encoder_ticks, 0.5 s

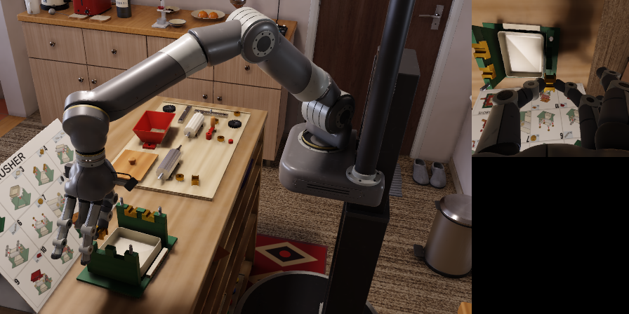R joints -51 43 -7 70 -14 76 -64, 519 509 162, 1 6 -100, 7 100 6, 13, tips 0 -21 175, 30 94 176, 0 16 177, -30 108 171. Torso joints 798. Base. Camera 37 1229 877, 19 -82 -53, -97 -25 4
1467,2540,1973,2842,1889,2911,1318,13,0,-21,175,30,94,176,0,16,177,-30,108,171,798,0,0,2048

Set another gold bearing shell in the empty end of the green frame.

1471,2564,1980,2858,1902,2869,1331,0,0,-1,167,30,94,176,0,-14,163,-30,108,171,798,0,0,2048
